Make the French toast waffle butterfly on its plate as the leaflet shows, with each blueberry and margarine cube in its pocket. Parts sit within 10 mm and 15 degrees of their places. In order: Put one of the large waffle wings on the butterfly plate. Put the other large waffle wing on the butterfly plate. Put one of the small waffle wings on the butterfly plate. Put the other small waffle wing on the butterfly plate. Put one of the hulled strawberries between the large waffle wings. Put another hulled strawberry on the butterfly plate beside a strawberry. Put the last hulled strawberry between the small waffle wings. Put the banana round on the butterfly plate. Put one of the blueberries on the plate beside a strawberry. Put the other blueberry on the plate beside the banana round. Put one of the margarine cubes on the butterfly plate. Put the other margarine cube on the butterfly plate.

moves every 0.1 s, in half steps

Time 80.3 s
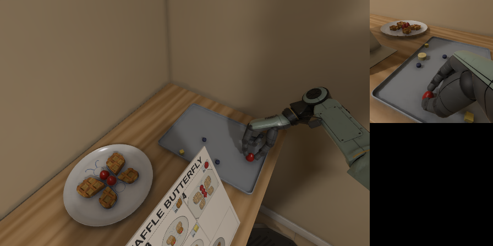C548 R561640340478585452410500543006t520539649i521576650m508552590r487549579e600575275

Rt500503499i500497499m500500497r500500498
R500498500m500500496r500500496
R500482500t500505499i500496499
R499464499m500500496r500500497
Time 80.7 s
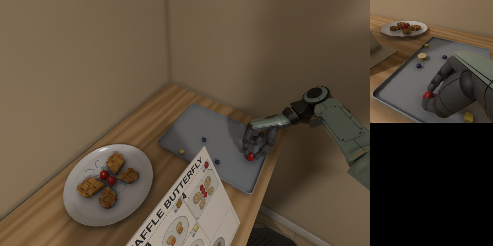C548 R561640340478585452410500543006t520539649i521576650m508552587r487549577e600575274

R483450497500498500500r500501497
R462446495500492500500i501496499m500500497
R432458492500484500500t501505499i501495499m500500497r500501498
R406474487500480500500
